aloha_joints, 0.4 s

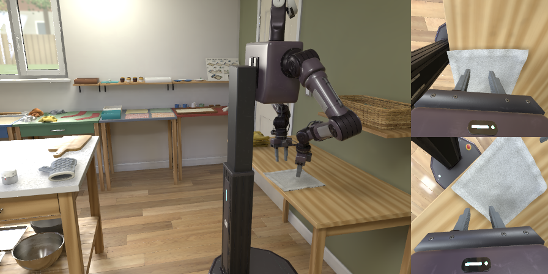R joints 16 47 -80 118 -39 -54 -23, 188 -66 93, 4 20 -98, 58 79 19, 42. L joints 39 54 -103 121 -38 -47 42, 190 132 92, 2 -13 -99, 100 -1 3, 42. Torso joints 931. Base. Camera -589 -1359 676, 21 94 -27, 98 -22 0
[0.673, 0.945, -1.798, 2.110, -0.668, -0.826, 0.726, 0.38, 0.280, 0.814, -1.396, 2.060, -0.688, -0.949, -0.406, 0.38, 0.931, 0.000, 0.000, 0.000]

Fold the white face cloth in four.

[0.684, 0.918, -1.773, 2.072, -0.718, -0.792, 0.746, 0.38, 0.208, 0.758, -1.265, 2.011, -0.792, -0.976, -0.108, 0.38, 0.931, 0.000, 0.000, 0.000]
